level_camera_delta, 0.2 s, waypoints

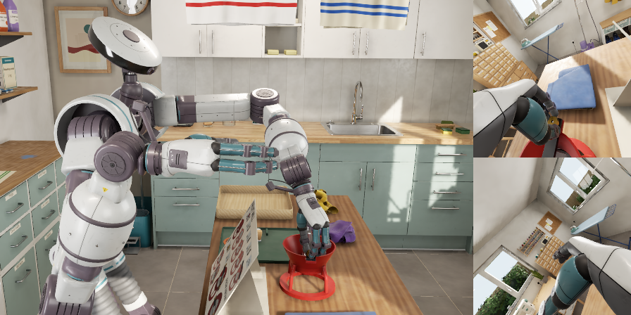R 26 219 880, 87 6 50, 50 -3 -87, 119, tips 21 -14 152, 30 130 154, 6 130 155. L 232 632 1287, 0 100 1, -52 -1 85, 16, tips 23 -38 153, 34 -76 154, 9 -75 154. Base. Camera 1612, 0 26 97, 100 -1 0

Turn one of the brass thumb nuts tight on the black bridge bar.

R500501499500500500500 L501498498499550501486t498488497i499504499m500505498 B500500500
